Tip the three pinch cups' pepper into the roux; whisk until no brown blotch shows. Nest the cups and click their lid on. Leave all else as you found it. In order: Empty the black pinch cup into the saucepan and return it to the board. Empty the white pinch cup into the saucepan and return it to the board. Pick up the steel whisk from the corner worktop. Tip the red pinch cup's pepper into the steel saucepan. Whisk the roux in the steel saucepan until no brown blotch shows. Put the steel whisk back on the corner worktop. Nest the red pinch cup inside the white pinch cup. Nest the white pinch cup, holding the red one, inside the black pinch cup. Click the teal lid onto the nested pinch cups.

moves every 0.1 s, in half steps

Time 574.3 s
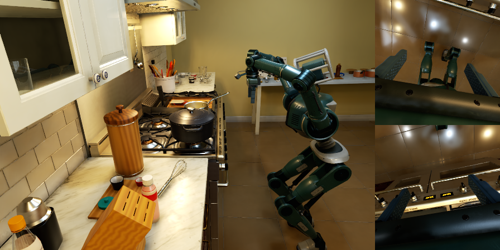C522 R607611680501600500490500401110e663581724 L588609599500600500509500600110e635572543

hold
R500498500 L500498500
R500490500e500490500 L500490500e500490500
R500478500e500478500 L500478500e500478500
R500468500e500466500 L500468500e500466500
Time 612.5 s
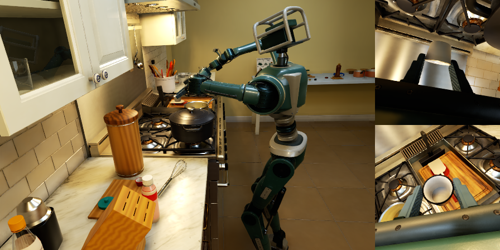C522 R528585699430557542551500586057e640540688 L479604624418557500499500400046e510571549

B496520529
B495527537
B494531543
B494532545
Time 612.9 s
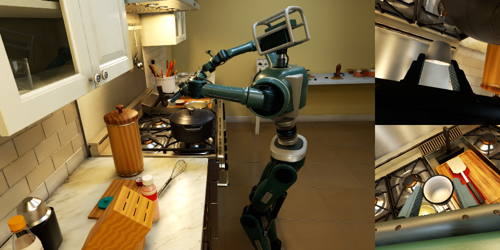C522 R512585679426557535542500591057e625540680 L471604599419557492509500400046e509571528

L502500500 B494531545
B495527539
B496521530
B497513519
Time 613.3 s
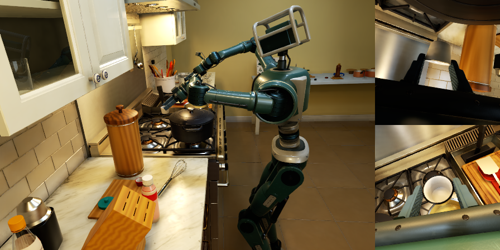C522 R496585654422557526532499595057e608540668 L464604570420558483520500402046e511571504

B499506509
B500506508
B501512516
B501520528
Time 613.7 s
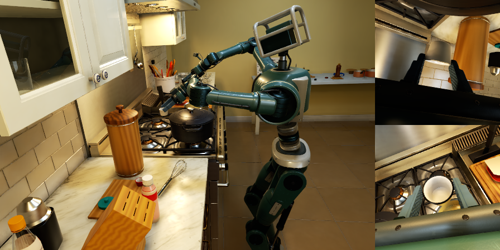C522 R492585648421557523528500596057e603540664 L463604563420557480524499403046e511571498

B501527538
B501532544
B501533545
B501531543
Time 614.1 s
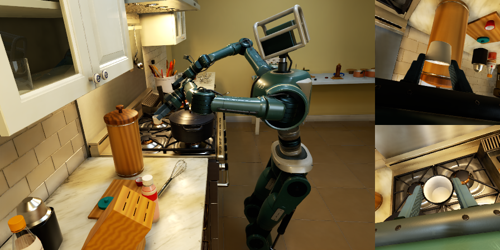C522 R477585620419557514517500599057e585540650 L458604532423557471535500406046e514571474

B500527537
B500521529
B500513518
B501506508
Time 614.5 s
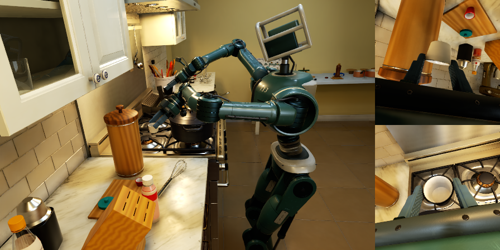C522 R468585598418557507508499600057e573540638 L457604509426558465543500410046e518571456

B502506509
B504512518
B506521531
B508528540
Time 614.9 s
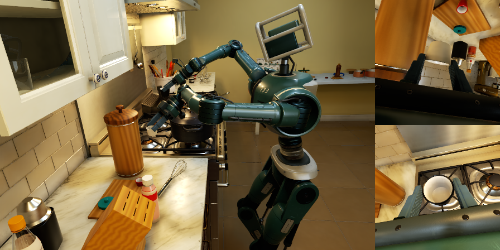C522 R463585588418557503503500600057e566540632 L456604498428557461547499412046e519571447

B509533546
B509533546
B508531543
B506525536
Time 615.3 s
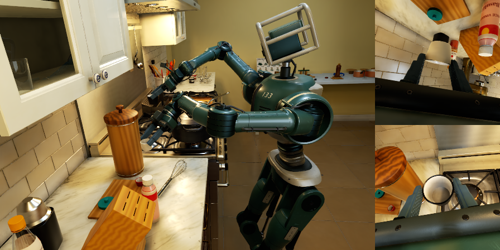C522 R451585554418557492490500600057e548540612 L456604464434558452558500419046e525571423

B505518527
B503509515
hold
hold
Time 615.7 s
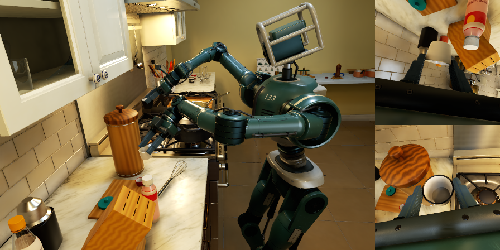C522 R448585540419557488485500599057e541540603 L458604451436558449563500422046e529571414

hold
hold
hold
hold
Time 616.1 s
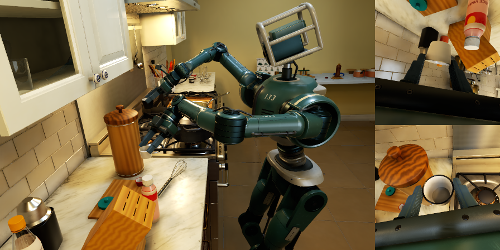C522 R448585541419557488485500599057e541540604 L458604452436557449562500422046e529571414

hold
L483508491
L462522483
L448550476
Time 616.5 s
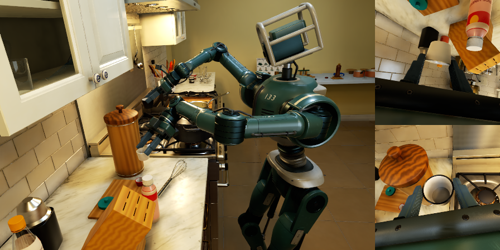C522 R448585541419557488485500599057e541540604 L454606450436558449563500422046e529572414

L442572477
L444590477
L450594478
L456600480
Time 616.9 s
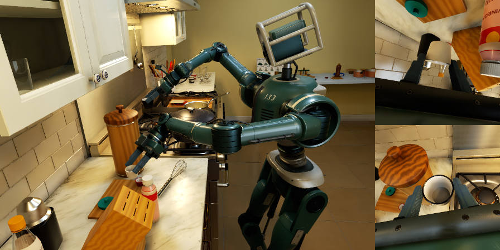C522 R448585541419557488485500599057e541540604 L443622445437558448563500422046e527581417

L460600483
L467600485
L473592490
L485576493
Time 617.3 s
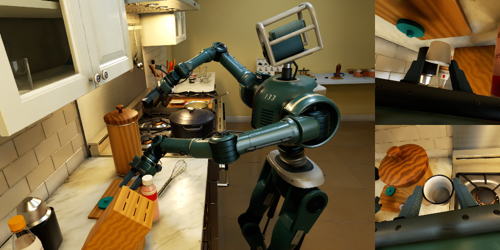C522 R448585541419557488485500599057e541540604 L435642442436557449563500422046e526593423

L496558498
L500534500
L500518502
L500506502
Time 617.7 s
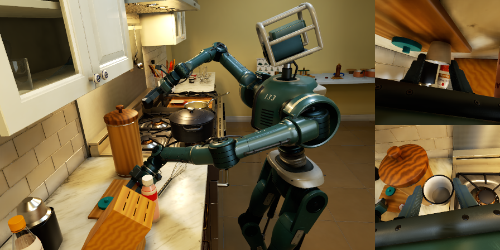C522 R448585541419557488485500599057e541540604 L434651441436557449562500422046e526597425

hold
hold
L500500498
L500500498500500500517
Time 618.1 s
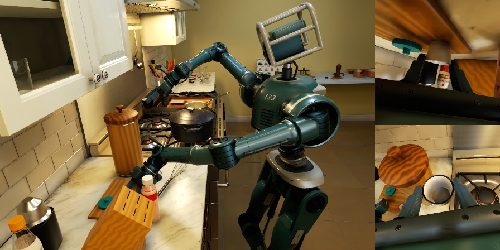C522 R448585541419557488485500599057e541540604 L435651442436557449562500422046e526597425

hold
hold
hold
hold
